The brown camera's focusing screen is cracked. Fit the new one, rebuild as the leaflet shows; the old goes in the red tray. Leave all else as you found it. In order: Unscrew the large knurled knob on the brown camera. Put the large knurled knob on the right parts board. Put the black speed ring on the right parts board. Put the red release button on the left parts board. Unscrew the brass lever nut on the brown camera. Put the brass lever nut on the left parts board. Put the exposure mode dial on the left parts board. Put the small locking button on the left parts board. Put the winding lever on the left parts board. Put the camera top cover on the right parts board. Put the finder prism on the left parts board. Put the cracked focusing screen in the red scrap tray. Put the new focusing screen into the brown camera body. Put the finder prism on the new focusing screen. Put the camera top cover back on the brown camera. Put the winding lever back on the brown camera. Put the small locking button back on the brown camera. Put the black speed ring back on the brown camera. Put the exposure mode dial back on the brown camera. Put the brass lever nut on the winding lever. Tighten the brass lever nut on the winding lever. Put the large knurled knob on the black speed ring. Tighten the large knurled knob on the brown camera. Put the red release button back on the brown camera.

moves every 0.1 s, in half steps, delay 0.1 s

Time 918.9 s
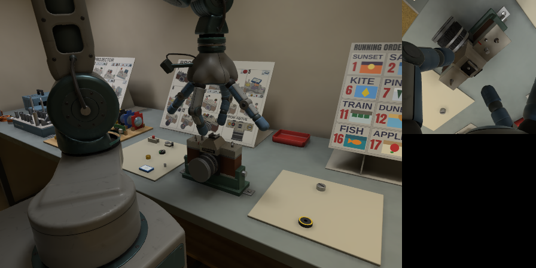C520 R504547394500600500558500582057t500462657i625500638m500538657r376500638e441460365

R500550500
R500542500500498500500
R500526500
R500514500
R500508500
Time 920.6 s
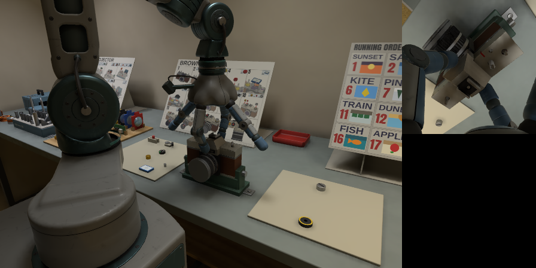C520 R504558394500600500557500582046t500468658i624500638m500533658r376500638e446460367

Rt500512495i493500506r507500506
Ri493500505r507500506
Ri493500505r507500505
Ri493500505r507500505
Ri493500505r506500504
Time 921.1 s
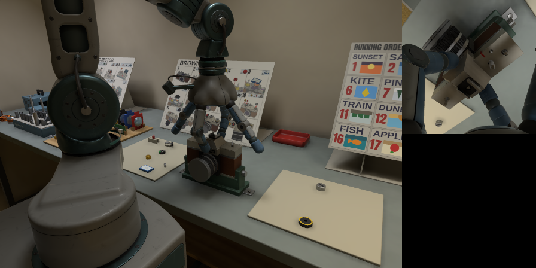C520 R504559394500600500557500582043t500469657i614500647m500532657r385500646e446460367

R500492500500502500500i493500505r507500505
R500478500500504500500i493500504r507500504
R504460499500514500500
R509444498500532500500r501500500
R527444492500552500500i496500502r503500501
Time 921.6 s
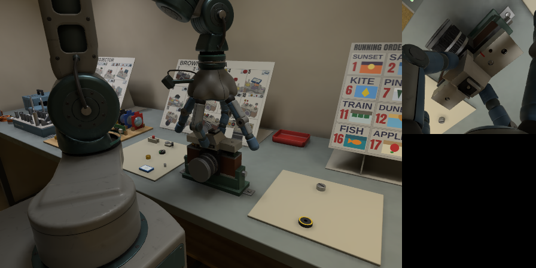C520 R504554394500600500561500580043t500469657i604500653m500532657r395500653e444460366

R556456481500570500500i496500502r504500502
R583474470501586502500i495500502r505500503
R600486465501596502500r505500503
R600498465500594500500
R589510468500584500500t500510497r501500500
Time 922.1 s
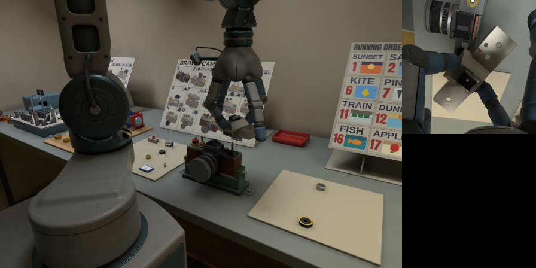C520 R520544388500600500597500526040t500471656i598500655m500529656r400500655e453460368

R575524472499576498500
R563536476499572498500e560514509
R552550482500564497500r501500500
R540566486502554499500
R531580488502536499500
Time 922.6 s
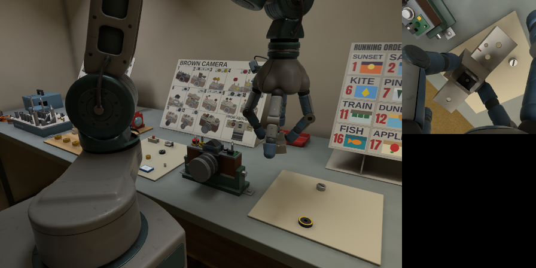C520 R539552381499600500591501458040t500471656i598500655m500530656r402500655e472463371

R521590491500518497500
R509590495
R503582500
R500564500500498500500
R497542500
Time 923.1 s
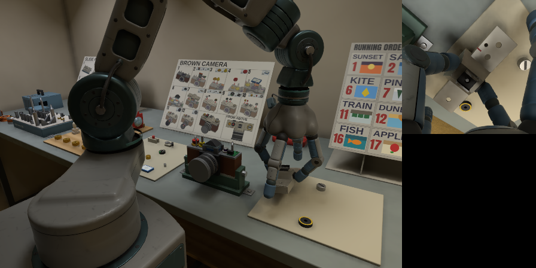C520 R544572379500600500581500442040t500471656i598500655m500530656r403500656e485468372

R497524500
R498516501
Rt500504499m500490497
Rt500499501m500498500
R498508501t500497500m500500499
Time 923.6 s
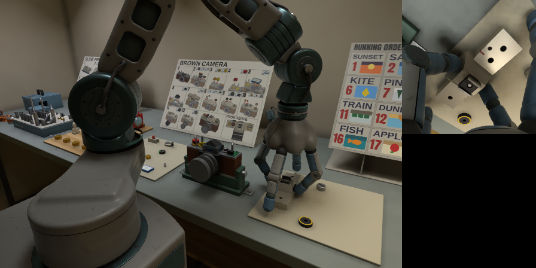C520 R544580379499600500582501442041t500472656i598500655m500533657r403500656e488470372

Rt500495500m500502499
Rt500494500i508500496m500504499r492500496
Rt500493501i517500491m500504500r483500490
Ri518500489r482500489
Ri516500489r483500488
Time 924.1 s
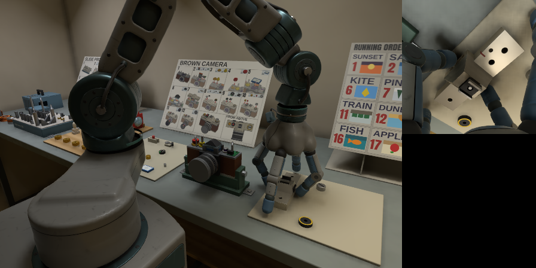C520 R544581379500600500582500443053t500464656i604500652m500537657r396500652e489470372

Rr488500491
Ri506500495r491500493
Ri505500495r496500497
Ri504500496r497500498
hold
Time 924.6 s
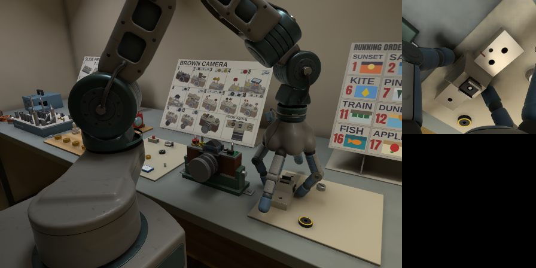C520 R544581379500600500582500443057t500462657i621500641m500538657r377500639e489470372

R500496500
R500484500
R500466500
R496440501
R490422503500498500500t500505500m500495500
